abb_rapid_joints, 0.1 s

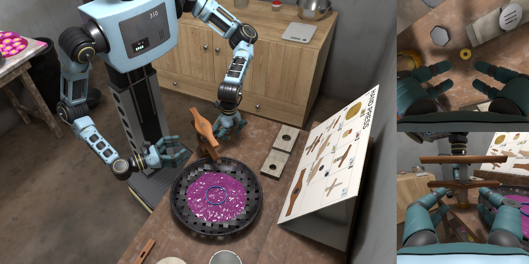R joints -18 21 -2 93 116 -69 -16, 381 -122 886, 33 94 0, 94 -33 0, 56, tips 19 -36 131, 19 36 131, -19 36 131, -19 -36 131. L joints 51 28 -75 93 56 -87 -36, 438 82 836, 0 0 -100, 14 99 0, 33, tips 19 25 109, 19 -25 110, -19 -24 109, -19 25 109. Torso joints 757. Base. Camera 1025 -522 1745, -55 42 -72, 67 74 -8
T_ROB_R: MoveAbsJ [-17.5,21.2,-1.8,93.1,116.4,-68.5,-16.3], vmax, fine, tool0;
T_ROB_R: g_MoveTo 56.2;
T_ROB_R: Set_thumb [18.6,-36.2,131.2];
T_ROB_R: Set_index [18.6,36.2,131.0];
T_ROB_R: Set_middle [-18.6,36.2,131.2];
T_ROB_R: Set_ring [-18.6,-36.1,131.0];
T_ROB_L: MoveAbsJ [51.1,27.6,-75.5,92.9,56.2,-86.5,-36.2], vmax, fine, tool0;
T_ROB_L: g_MoveTo 33.3;
T_ROB_L: Set_thumb [18.6,24.8,109.5];
T_ROB_L: Set_index [18.6,-24.7,109.5];
T_ROB_L: Set_middle [-18.6,-24.4,109.2];
T_ROB_L: Set_ring [-18.6,24.7,109.2];
Set_torso [756.7];
Set_base [0.0,0.0,0.0];

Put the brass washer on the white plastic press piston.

T_ROB_R: g_MoveTo 56.3;
T_ROB_R: Set_thumb [18.6,-36.4,131.2];
T_ROB_R: Set_index [18.6,36.5,131.1];
T_ROB_R: Set_middle [-18.6,36.5,131.2];
T_ROB_R: Set_ring [-18.6,-36.4,131.0];
T_ROB_L: MoveAbsJ [50.6,27.6,-77.3,90.5,55.7,-83.5,-37.1], vmax, fine, tool0;
T_ROB_L: g_MoveTo 33.6;
T_ROB_L: Set_thumb [18.6,24.2,109.6];
T_ROB_L: Set_index [18.6,-25.0,109.6];
T_ROB_L: Set_middle [-18.6,-24.7,109.3];
T_ROB_L: Set_ring [-18.6,25.0,109.3];
Set_base [0.1,0.0,0.0];
